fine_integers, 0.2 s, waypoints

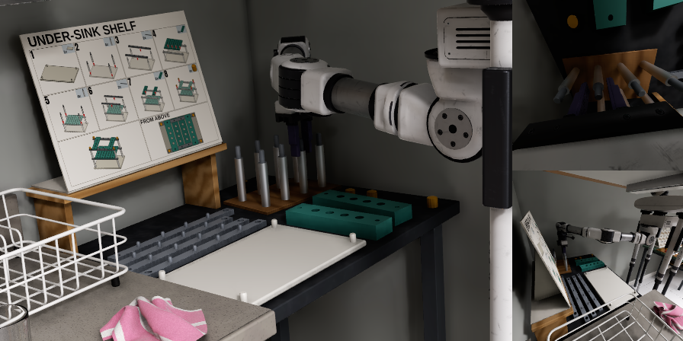R 833 -329 971, 0 0 -100, -1 100 0, 33. Base. Camera -320 1098 1406, 65 -72 -25, -75 -65 -9
83345,-32853,97100,-115,31407,47,3278,0,0,0

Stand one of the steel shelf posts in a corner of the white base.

83332,-32839,94423,-108,31399,33,3278,0,-1,0
